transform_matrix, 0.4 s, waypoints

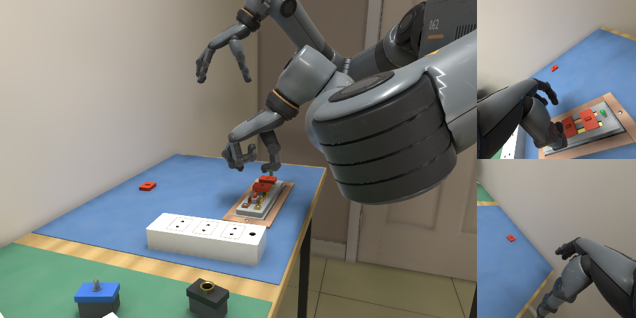R 533 -288 229, 0 0 -100, 100 0 0, 96, tips 17 -13 122, 29 106 123, 6 107 125, -18 107 121. L 453 -38 62, -2 1 -100, -100 8 2, 22, tips 17 -20 108, 26 -71 110, 6 -44 65, -13 -42 58. Base. Camera 425 622 296, 8 -95 -30, -100 -8 -1
right matrix: 0.000 1.000 0.000 0.533 1.000 0.000 0.000 -0.288 0.000 0.000 -1.000 0.229; gripper: 0.096; thumb: 0.017 -0.013 0.122; index: 0.029 0.106 0.123; middle: 0.006 0.107 0.125; ring: -0.018 0.107 0.121
left matrix: -0.077 -0.997 -0.023 0.453 -0.997 0.076 0.010 -0.038 -0.008 0.024 -1.000 0.062; gripper: 0.022; thumb: 0.017 -0.020 0.108; index: 0.026 -0.071 0.110; middle: 0.006 -0.044 0.065; ring: -0.013 -0.042 0.058
base: 0.000 0.000 0.000

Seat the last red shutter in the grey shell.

right matrix: -0.001 1.000 0.000 0.533 1.000 0.001 0.000 -0.289 0.000 0.000 -1.000 0.228
left matrix: -0.040 -0.999 -0.008 0.595 -0.999 0.040 0.009 -0.070 -0.008 0.009 -1.000 0.072; gripper: 0.021; thumb: 0.018 -0.021 0.108; middle: 0.006 -0.044 0.074; ring: -0.013 -0.040 0.066
